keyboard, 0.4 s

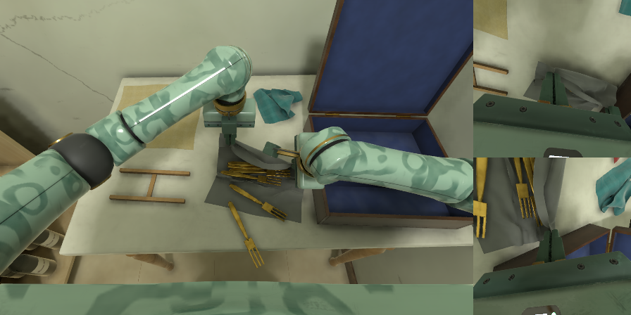R 148 487 285, 1 89 46, 0 -46 89, 2. L -16 470 349, 0 100 1, 100 0 0, 2. Base. Head 0 58. Camera 565, 0 85 53, 100 0 0

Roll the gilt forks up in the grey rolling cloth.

R> d11 r8 w32 k11 L> f4 w15
